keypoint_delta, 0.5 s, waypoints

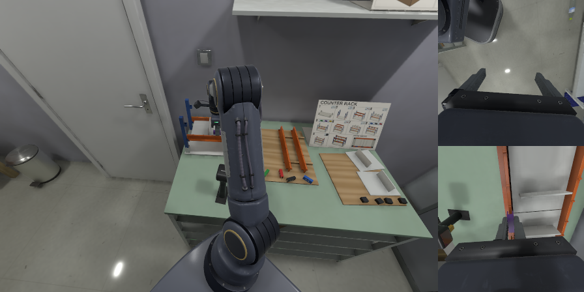R -6 571 601, 0 100 0, 6 0 100, 12. L -396 490 -307, 0 100 0, -43 0 -91, 110. Base. Head -45 48. Camera 742, 0 75 66, 100 0 0

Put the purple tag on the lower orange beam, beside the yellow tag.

R500510500501499513500499489 L500500500 B500500500 E501500
